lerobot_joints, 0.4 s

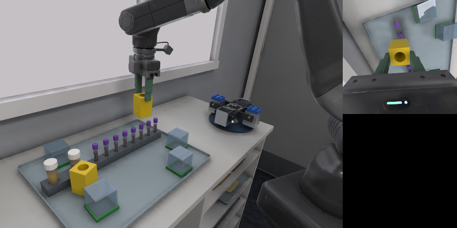R joints -43 43 69 0 68 -62, 525 343 1010, 0 0 -100, -97 -26 0, 45. Torso joints 484. Base. Camera -130 561 1264, 81 -41 -42, -41 -91 8
{"j1.pos": -42.9, "j2.pos": 42.9, "j3.pos": 68.7, "j4.pos": 0.1, "j5.pos": 68.4, "j6.pos": -62.3, "grip.pos": 41, "t1.pos": 484.2, "forward.pos": 0.0, "left.pos": 0.0, "turn_left.pos": 0.0}

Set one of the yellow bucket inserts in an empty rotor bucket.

{"j1.pos": -34.3, "j2.pos": 37.0, "j3.pos": 78.4, "j4.pos": -0.1, "j5.pos": 64.8, "j6.pos": -73.6, "grip.pos": 32, "t1.pos": 484.2, "forward.pos": 0.0, "left.pos": -0.1, "turn_left.pos": 0.0}
